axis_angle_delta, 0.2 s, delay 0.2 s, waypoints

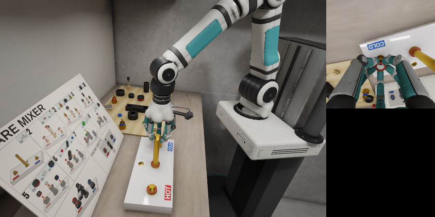R 477 100 72, 0 0 -100, 99 13 0, 24, tips 0 -19 147, 18 -6 146, 12 16 147, -13 17 147, -20 -6 146. Base. Camera 577 655 501, -17 -86 -48, -99 15 7

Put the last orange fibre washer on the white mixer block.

position: 0.0 0.1 -0.3; rotation: 0.97 -0.26 0.00 0.3; gripper: 1.1; thumb: 0.0 1.0 -0.5; index: -1.1 0.3 -0.6; middle: -0.9 -1.0 -0.7; ring: 0.8 -1.0 -0.5; little: 1.3 0.2 -0.6
base: 0.1 0.1 0.0
